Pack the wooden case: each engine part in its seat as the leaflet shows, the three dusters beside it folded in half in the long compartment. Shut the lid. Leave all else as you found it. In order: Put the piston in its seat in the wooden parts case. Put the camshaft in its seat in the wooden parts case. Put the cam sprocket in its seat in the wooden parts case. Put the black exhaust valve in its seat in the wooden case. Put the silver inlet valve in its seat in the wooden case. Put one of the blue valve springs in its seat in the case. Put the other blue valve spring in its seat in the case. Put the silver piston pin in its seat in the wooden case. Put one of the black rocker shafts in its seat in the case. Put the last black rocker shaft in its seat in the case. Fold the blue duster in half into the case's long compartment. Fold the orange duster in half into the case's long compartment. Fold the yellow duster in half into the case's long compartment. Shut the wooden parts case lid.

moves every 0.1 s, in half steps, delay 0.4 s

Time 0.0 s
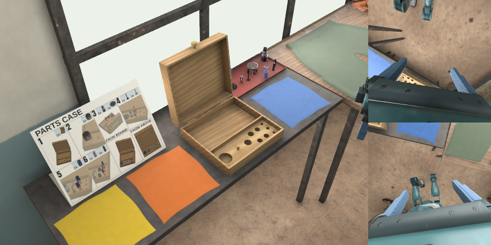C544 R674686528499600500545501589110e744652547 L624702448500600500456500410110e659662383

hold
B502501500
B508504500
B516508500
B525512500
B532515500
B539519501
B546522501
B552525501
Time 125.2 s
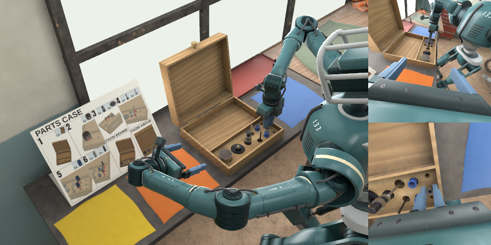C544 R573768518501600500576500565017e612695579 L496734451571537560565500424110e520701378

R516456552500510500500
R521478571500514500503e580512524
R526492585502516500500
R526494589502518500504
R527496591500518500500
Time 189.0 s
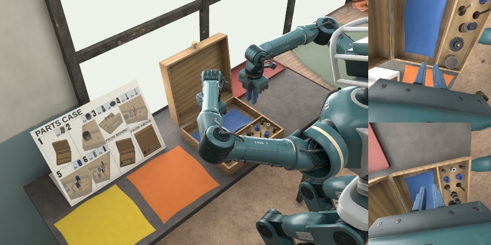C544 R556746532500600500564500423017e625689562 L514746497500600500563500423017e513690423

B500526500
B499529500
B499532500
B499534500
B499535501
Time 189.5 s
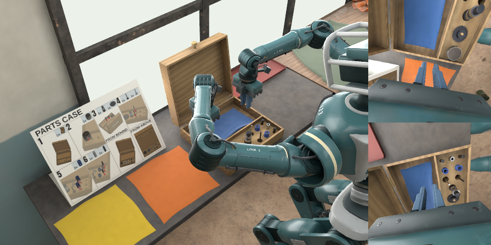C544 R549746526500600500564500423017e618689556 L507746491500600500563500423017e507690417

B499537501
B499538500
B499539500
B499540500
B499540501
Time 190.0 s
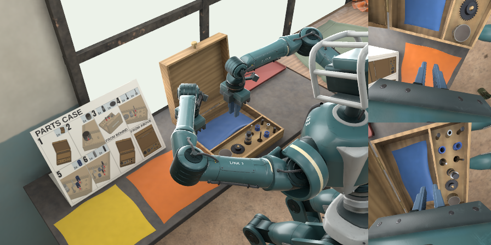C544 R536746514500600500564500423017e606689545 L494746479500600500564500423017e495690405

B498539501
B498538501
B499537500
B499536500
B499533500
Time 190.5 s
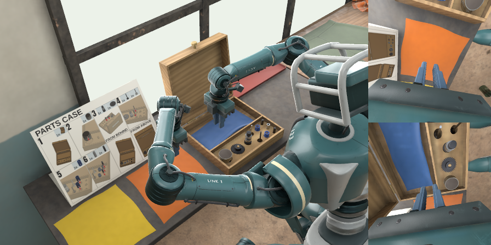C544 R520746499500600500564500423017e590689531 L478746465500600500564500423017e479690391

B499531500
B499528500
B499525501
B500522501
B500519500
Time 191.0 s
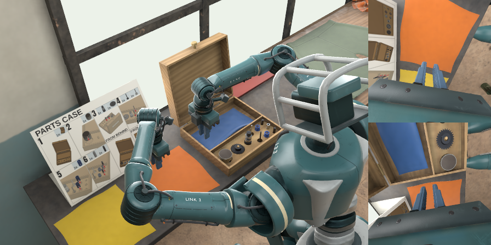C544 R507746486500600500564500423017e576689518 L464746452500600500564500423017e465690378

B500515500
B499511500
B500507500
hold
hold
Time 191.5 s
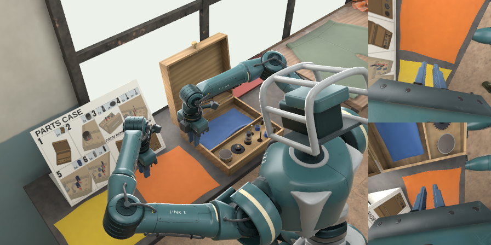C544 R497746478500600500564500423017e566689509 L455746443500600500564500423017e456690369

hold
hold
hold
hold
hold
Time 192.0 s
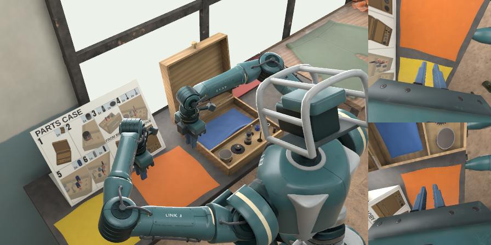C544 R496746477500600500564500423017e564689507 L453746442500600500564500423017e453690367

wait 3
R502506500500500500503 L502506502500500500503
R504514501500502500511 L502514502500502500511
R508528501 L505528503
R510542500500504500513 L507542505500502500511
R512554500500504500500 L509554506500504500500
R513560502500504500504 L507558507500504500504
R509560502 L507560505
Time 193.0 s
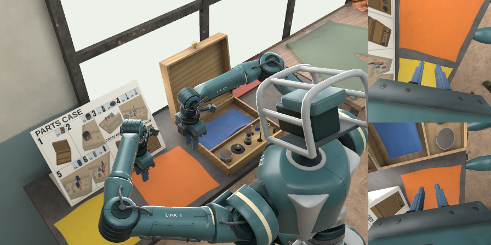C544 R496748477500600500564500423028e564689508 L454748442500600500563500422028e453691367

R506560501 L505562503
R504560499 L502560502e496514509
R502556500 L500554502e496512509
R500544500 L500544502e495514507
R500532500 L500532500e497510505
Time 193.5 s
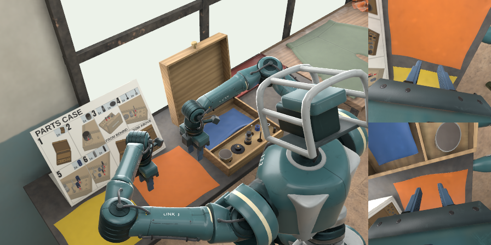C544 R499761477500600500561500421040e565695511 L456761443500600500561500421041e451695370

R500518500 L500518500
R500508500 L500508500
hold
hold
hold
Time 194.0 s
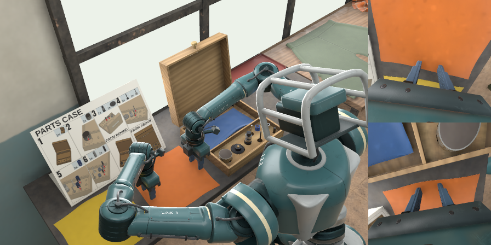C544 R499775477500600500561500421040e563702511 L456775444500600500561500421041e450699372

R500502500 L500502500
R500504500 L500504500
R500506500 L500506500
R500506500 L500506500
R500506500 L500506500
R500506500 L500506500
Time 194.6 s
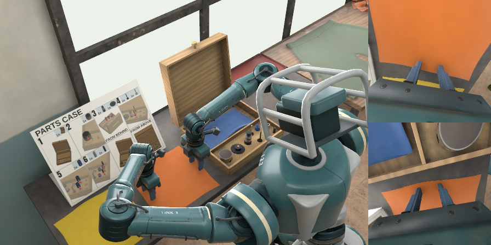C544 R499776477500600500561500421040e563702511 L456776444500600500561500421041e450699372

R500508500 L500506500
L498506500
R500506500500500500490 L498504500500502500490
hold
L500504500500500500500
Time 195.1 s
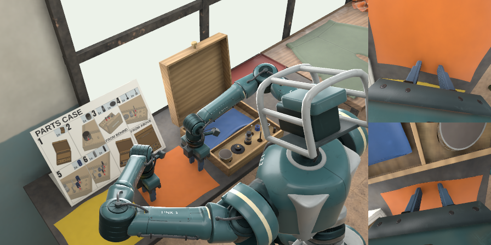C544 R499776477500600500561500421040e563703511 L456777444500600500561500421041e450700373

L500506500500498500497
hold
hold
hold
hold
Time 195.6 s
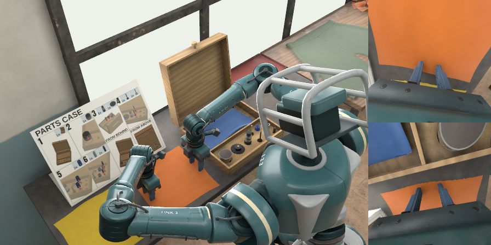C544 R499776477500600501561500421040e563703511 L456778444500600500561500421029e450700373

R500506500498500500490 L500506500500500500490
R500504500498500500490
R500506500500500500497
hold
hold
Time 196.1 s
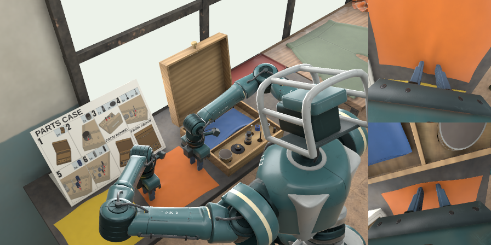C544 R499776477500600501561501421032e563703511 L456778444500600500561500421029e450700373

hold
R500506500500500498490 L500506498500500498490
hold
hold
R502506498500500500497 L502506498
hold
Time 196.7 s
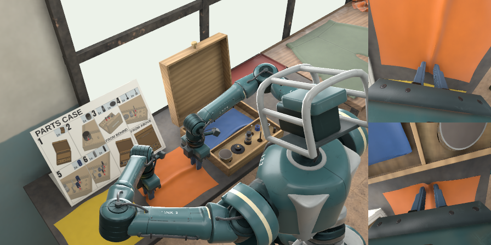C544 R499776477499600500561501421021e563703511 L456778444499600500561501421020e450700373

hold
R502506498498500498495 L502506498498502500494
R502506498498500498495 L502506498498502500494
L502506498498500498495
L499508496500500498495
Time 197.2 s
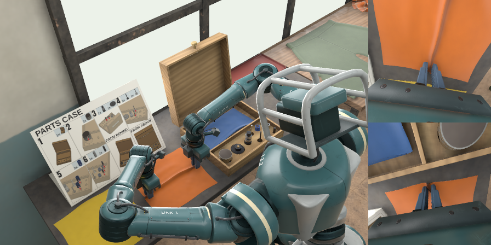C544 R499776477499600501561501421009e563703511 L456777444500600501562501421011e450700373

R502506500
hold
L502506498
hold
hold
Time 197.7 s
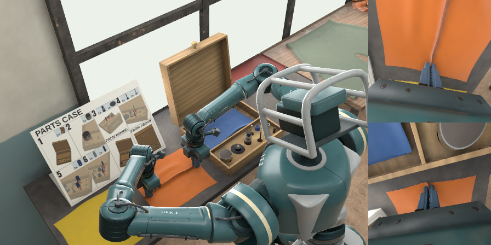C544 R499776477500600500561500421003e563703511 L456778444500600501561501421003e450700373

hold
hold
L499508496
hold
hold
L500506498
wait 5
L499508496
R502508500
hold
R502506500 L500506498
hold
hold
L499508496
hold
hold
L500506498
hold
R502508500
hold
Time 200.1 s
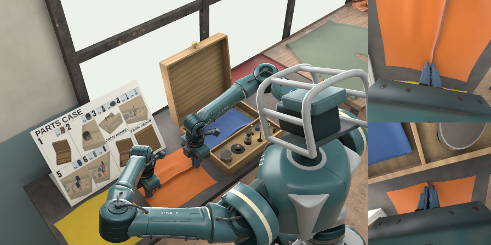C544 R499776477499600500561500421003e563703511 L456777444500600501561501421003e450700372

R502506500 L499508496
hold
hold
hold
L500506498
hold
hold
hold
L499508496
R502508500
hold
R502506500 L500506498
hold
hold
L499508496
hold
hold
L500506498
R502508500
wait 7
R502502500 L499500496
R502492500 L499492496
R502476500 L500474498
R500458502 L502458500
R500446502 L500446500
R498440500 L500442500498500500500
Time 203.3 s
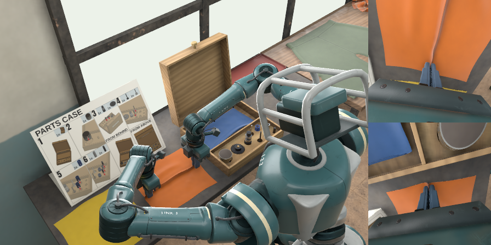C544 R499776477500600500561500421003e563703511 L456777444500600501561500421003e450700372

R500438500 L500438500
R500438500 L500438500
R500438500 L500438500
R500438502502500498500 L498436500e510470498
R500438502 L500438500e510472500
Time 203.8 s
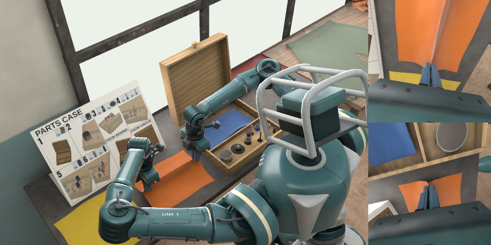C544 R499765477500600500561500421003e565698511 L456766444500600500561500421003e451697370

R500440502 L500438500498500500500
R503446506 L503444504
R509454515 L508450511
R515464524 L514460520
R520472533 L520470529
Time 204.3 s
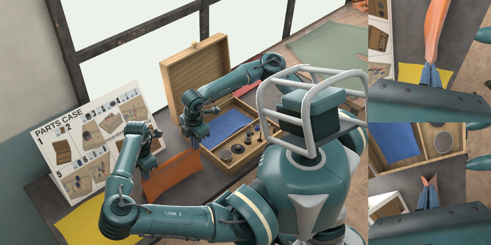C544 R499749477500600500561500421003e566690510 L456750444500600500561500421003e453691369

R526482542500498500500 L526482540
R531488549 L531488545500498500500
R534492553e541496525 L534494551
R534494553e543496523 L534496551
R534494553 L534496551
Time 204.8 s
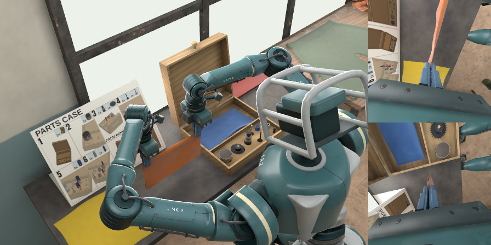C544 R501738481500600500561500421003e570686511 L458738447500600499561499421003e454686374

R534494553 L534496553e516482556
R534494553 L534496553
R534494555 L536496552500498502500
R534494555500498498500 L536496552
R534494553 L534496553
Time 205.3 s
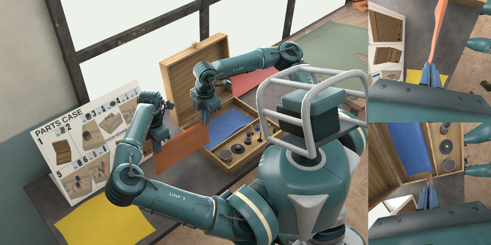C544 R511735495500600500562500421003e582685517 L467735461500600499562499421003e457682387

R534496553502500500500 L534498553
R534498553505500503500 L536500552504498501500
R534498553507498505500 L536502552507498505500
R534500553509498504500 L536502552507500507500
R534500553507500505500 L536502552507500507500e532490543
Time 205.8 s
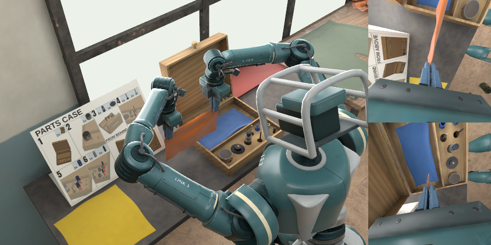C544 R520733509500600500562499422003e592687522 L477733475500600499562500422003e462679402

R534500553507500505500 L536502552507500505500
R536500552507500505500e548504506 L536500550507500505500
R536500552507498505500e547504504 L536502552509500506500
R534502553507498507500e547508504 L538502552509498506500
R534502553507500507500 L538502552507498507500
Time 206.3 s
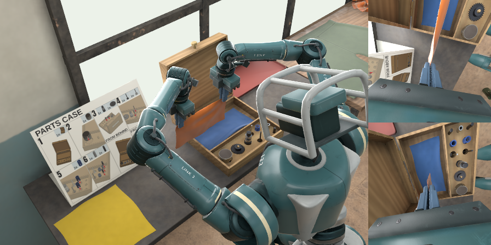C544 R529733523497600505563506422003e604689525 L486734488496600504563505422003e469677414

R534502553507500505500 L536502552507500505500
R532504551507500505500 L534506551507500505500
R523510549509500506500 L525512546509500506500
R512520545512500508500 L514520542512500508500
R498530535512498508500 L498530535512500510500
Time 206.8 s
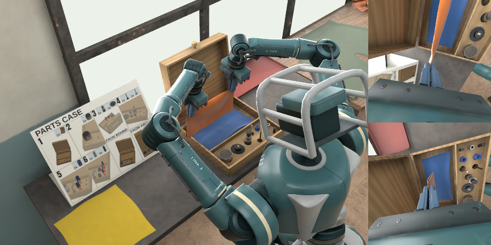C544 R538733537491599511563515424003e617691527 L496734502490599510563514424003e478677425

R487536529512498510500 L487538529512500510500
R486534521510500508500 L486534521512500508500
R488526514507500507500 L486526515509500506500
R491514508 L492514510
R497506505502500502500 L497506505
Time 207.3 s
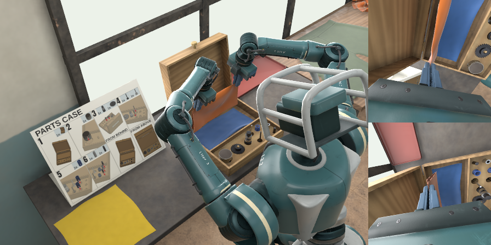C544 R543737549485597520562525426003e624695527 L501738514484597518562524425003e485679433

R498502500
hold
R500500500500500502500
hold
L500500500
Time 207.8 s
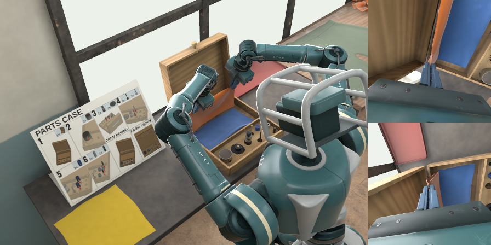C544 R540743553480595525561532427003e625698528 L498744518480595524560531427003e485681435

hold
hold
hold
hold
hold
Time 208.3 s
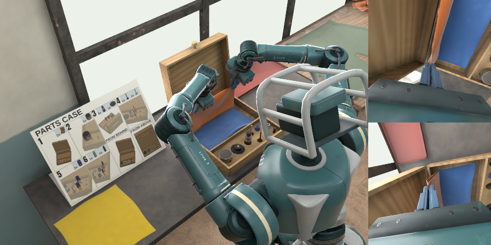C544 R540743553480595525561533427003e625698528 L498744518480595524560531427003e485682435

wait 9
R498502500 L498502500502500502500
R498506500 L498504502
R496510503502500502500 L496508503505500503500
R496514503503500504500 L496512503505500503500
R500518500 L498514500
R505520495 L502516498502500502500
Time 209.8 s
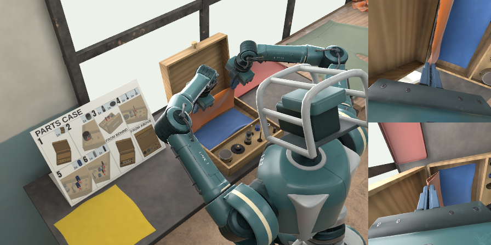C544 R540743553480595525561533427003e625698528 L498744518479595525560532427003e485681434

R509520492 L506518491
R512518488 L510516488500500498500
R514516485498502498500 L512516486497500496500
R513516483 L514518485
R514516485497500496500 L513518483496500499500
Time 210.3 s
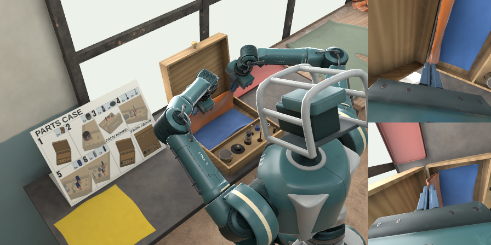C544 R540748552478594526560534428003e626700528 L498748518477593527560536428003e484682434

R514516485497500496500e510500498 L513516483
R512516486495500497500e512500498 L512516486498500498500
R511516484e512502498 L512516486498500498500
R514516485498500498500 L512516486497500496500
R514516485498500498500 L514516485497500496500
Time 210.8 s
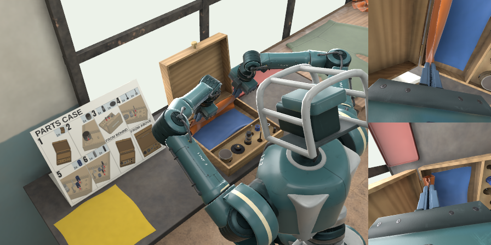C544 R544752549480595525560532427003e629702528 L501752514479594525560533427003e483682434

R514516485497500496500 L514516485498500498500e502496500
R514516485 L513516483498500498500e504496501
R514516485498500498500 L511514484498500498500
R512516486496500499500 L512516486495500497500
R512516486495500497500 L512518486495500497500
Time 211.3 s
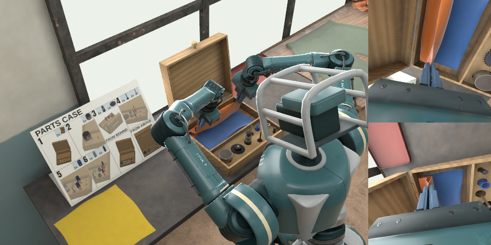C544 R547756544482596523561529426003e632703527 L505756510481595523561530426003e482683433

R512518486495500497500 L514520485495500497500
R514518485495500497500 L512518486495500497500
R512518486495500497500 L512518486495500497500
R512520488495500495500 L512520486495500497500
R512520486 L512520486497500496500
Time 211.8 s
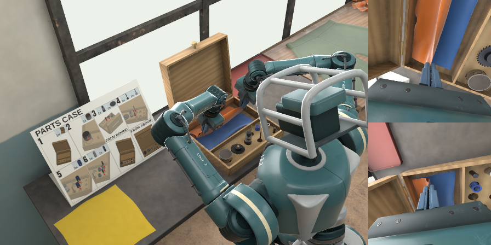C544 R550761541484597520561526425003e634704527 L508761506483596520561526426003e482683433

R514518485497500496500 L512518488497500496500
R514516485495500497500 L510516486495500497500
R512518488495500497500 L512518486495500497500
R510520488495500497500 L512520486495500497500
R510518488495500495500 L510520488495500497500
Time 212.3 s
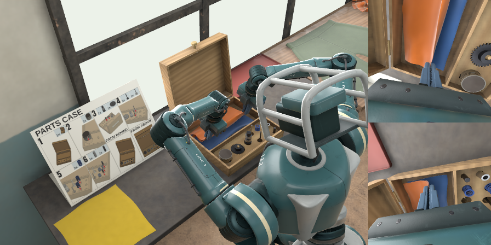C544 R553766537487598516562521424003e635706527 L511766502486598517562522425003e481685434

R510516488 L508518490495500497500
R508514490497500496500 L506514491495500497500
R507510495 L507510493
R504506497498500498500 L503506495498500498500
hold
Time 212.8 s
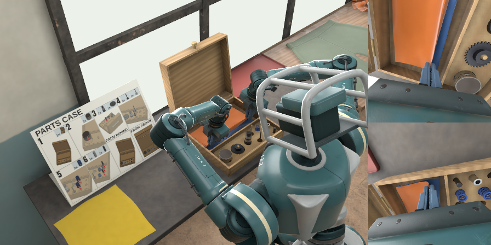C544 R556770533490599512563516424003e636708527 L514771499489599513563517424003e481687435

R500502500 L500500500
hold
hold
hold
hold
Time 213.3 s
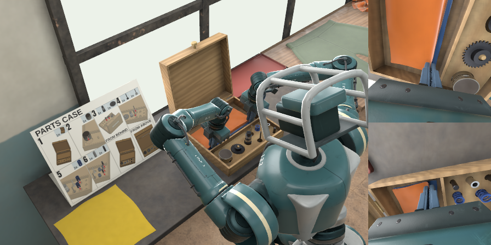C544 R557772532491599511563514424003e636708527 L515773498491599511563514424003e481689435

hold
hold
hold
hold
R500500500500500500514 L500500500500500500515
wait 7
